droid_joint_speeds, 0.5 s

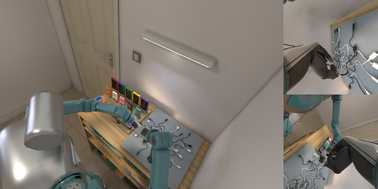R joints 81 47 -31 106 105 -97 -50, 469 -208 1129, 37 7 -93, -20 98 -1, 0, tips 18 36 106, 19 53 108, 7 46 62. L joints 69 10 -63 89 44 -53 -45, 590 -95 944, 72 -11 -68, 14 99 0, 7, tips 17 -24 106, 20 -49 106, 6 -43 74. Torso joints 259. Base. Camera 161 -456 1843, 49 50 -71, 77 -63 9

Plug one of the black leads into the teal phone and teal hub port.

[0.00, 0.00, 0.00, 0.00, 0.00, 0.00, 0.00, 0.99, 0.000, 0.000, 0.000, 0.000, 0.000, 0.000, 0.000, 0.000, 0.000, 0.00, 0.00, 0.00, 0.00, 0.00, 0.00, 0.00, 1.00, 0.000, -0.020, 0.000, 0.000, 0.000, 0.000, 0.000, 0.000, 0.000, 0.000, 0.000, 0.000, 0.000]
